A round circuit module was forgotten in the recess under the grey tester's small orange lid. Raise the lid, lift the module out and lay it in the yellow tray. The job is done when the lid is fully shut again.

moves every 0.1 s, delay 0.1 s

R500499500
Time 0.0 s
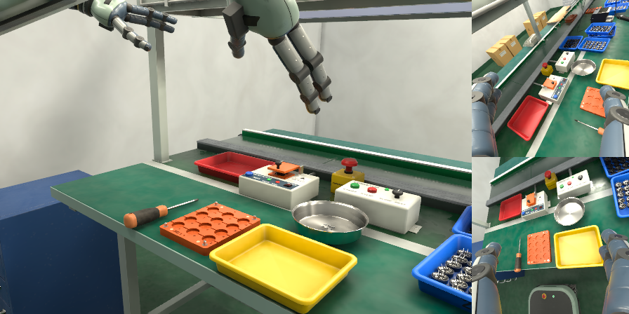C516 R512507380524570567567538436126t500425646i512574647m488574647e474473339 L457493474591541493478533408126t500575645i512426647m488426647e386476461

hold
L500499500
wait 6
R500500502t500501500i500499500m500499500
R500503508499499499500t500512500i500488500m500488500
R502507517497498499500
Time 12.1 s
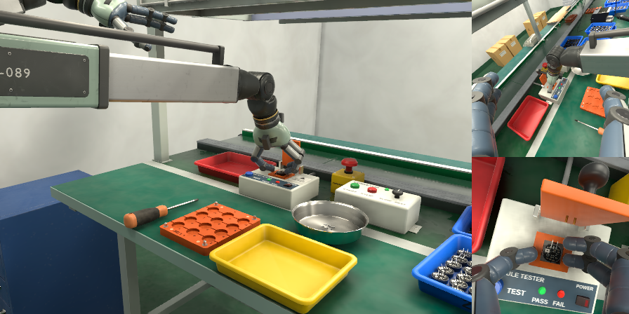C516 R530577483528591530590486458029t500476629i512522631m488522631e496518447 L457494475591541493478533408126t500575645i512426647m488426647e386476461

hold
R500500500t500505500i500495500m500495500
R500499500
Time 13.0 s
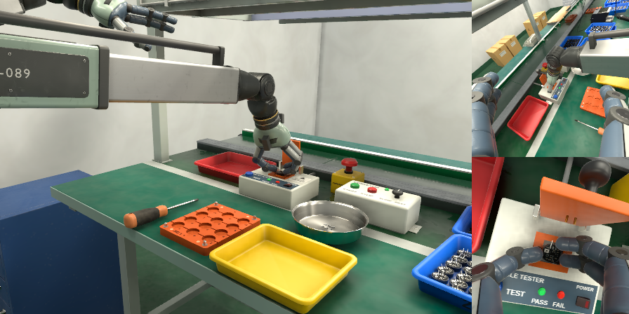C516 R530577483528591530590486458016t500483629i512514631m488518630e496518447 L457494474591541493478533408126t500575645i512426647m488426647e386476461

Rt500501499i500499499m500497499
Rt500503497i500498498m500495498
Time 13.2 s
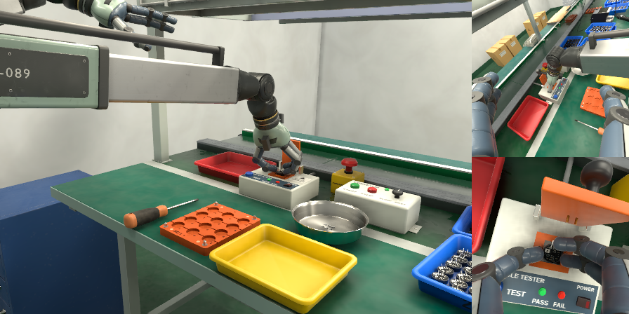C516 R530577483528591530590486458015t500484629i512512630m488519630e496518447 L457494475591541493478533408126t500575645i512426647m488426647e386476461

Rt500505497i500497498m500494498
hold
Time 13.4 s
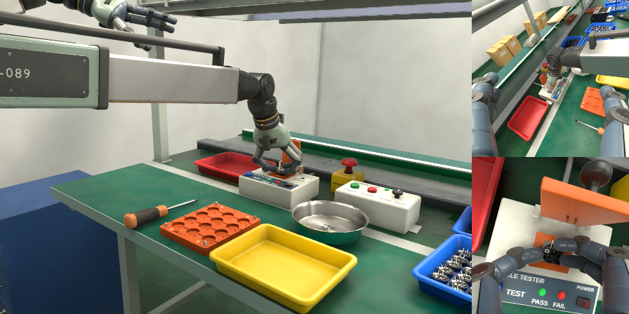C516 R530577483528591530590486458015t500483629i512511630m488519630e496518447 L457494475591541493478533408126t500575645i512426647m488426647e386476461

Rt500506498i500497500m500493498
Ri500498500
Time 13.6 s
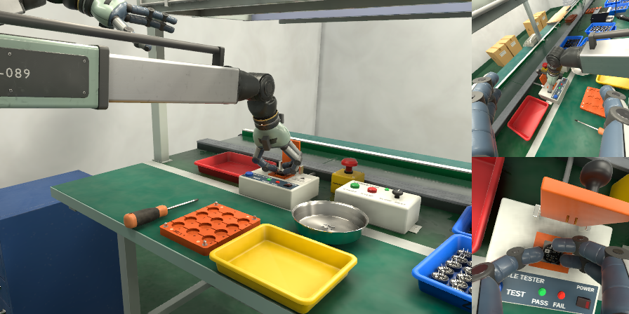C516 R530577483528591530590486458014t500484629i512510628m488519630e496518447 L457494475591541493478533408126t500575645i512426647m488426647e386476461

Rt500506497
Ri500498500m500491498
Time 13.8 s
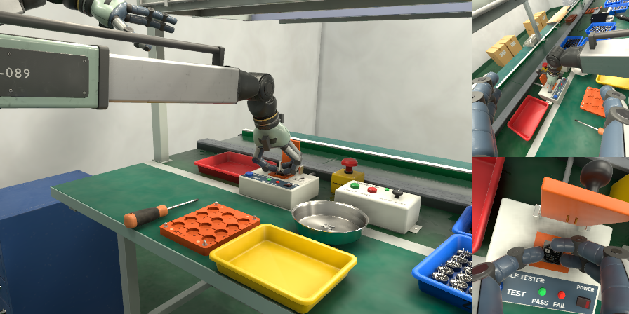C516 R530577483528591530590486458013t500484629i512508628m488519631e496518447 L457494475591541493478533408126t500575645i512426647m488426647e386476461

R500498500
R500496500
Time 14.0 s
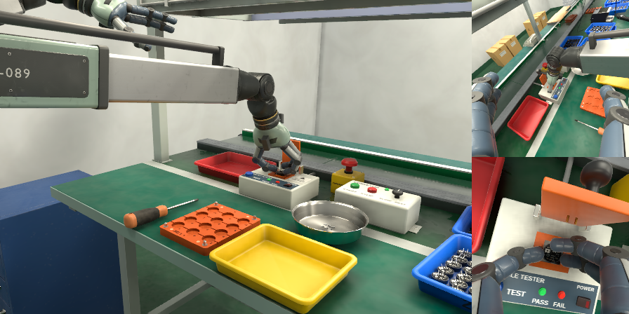C516 R530577483528591530590486458012t500484629i512508628m488519631e495518447 L457494475591541493478533408126t500575645i512426647m488426647e386476461

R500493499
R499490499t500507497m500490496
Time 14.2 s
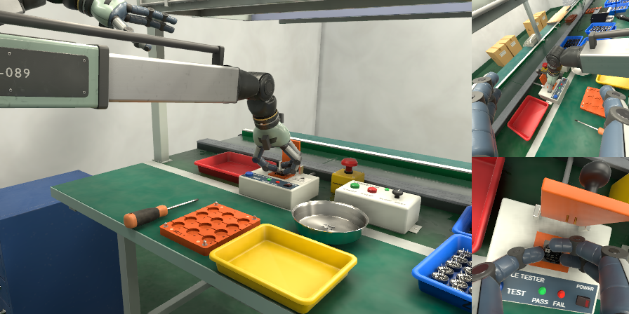C516 R530577483528591530589486458011t500484629i512506628m488519632e495518447 L457494475591541493478533408126t500575645i512426647m488426647e386476461

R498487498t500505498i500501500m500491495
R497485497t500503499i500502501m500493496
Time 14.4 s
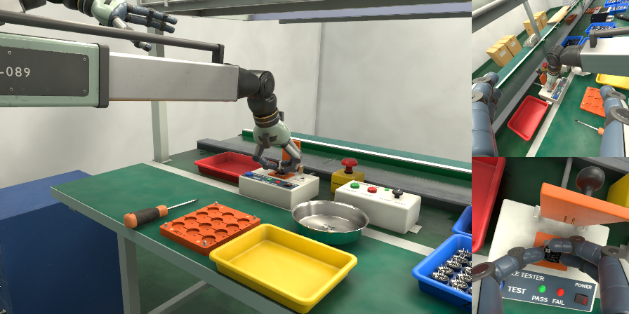C516 R530575483528591530589486458011t500484629i512506628m488519632e495517446 L457494475591541493478533408126t500575645i512426647m488426647e386476461

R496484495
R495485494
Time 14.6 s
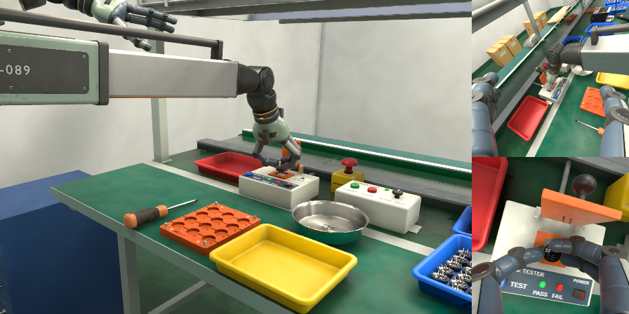C516 R529573483528591530589486458011t500484630i512507629m488518632e495515446 L457494475591541493478533408126t500575645i512426647m488426647e386476461

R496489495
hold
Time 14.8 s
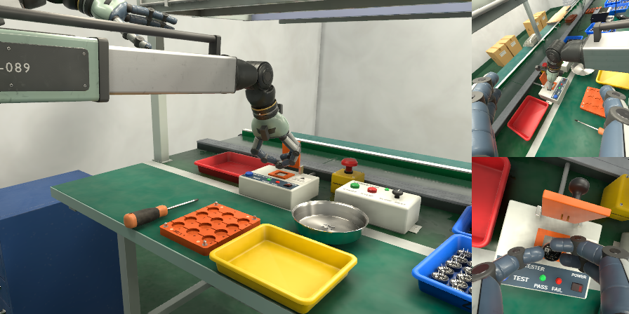C516 R528570482528591530590486458012t500484630i512508629m488518632e494512445 L457494475591541493478533408126t500575645i512426647m488426647e386476461

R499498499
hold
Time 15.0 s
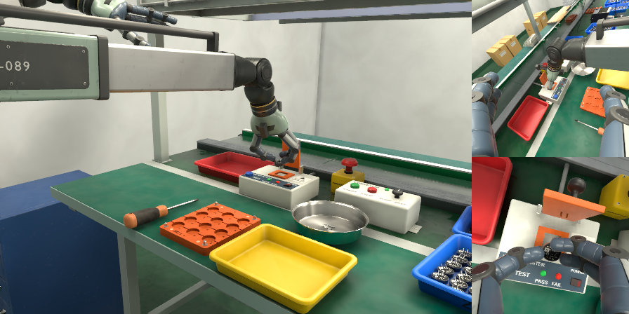C516 R528569481528591530590486458012t500484630i512508629m488518632e494511444 L457494475591541493478533408126t500575645i512426647m488426647e386476461

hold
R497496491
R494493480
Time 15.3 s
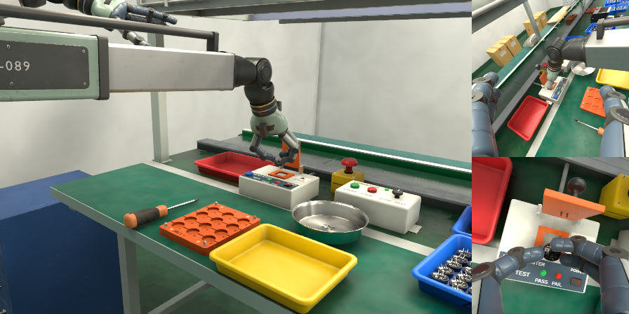C516 R528569481528591530590486458012t500484630i512508629m488518632e493511444 L457494475591541493478533408126t500575645i512426647m488426647e386476461

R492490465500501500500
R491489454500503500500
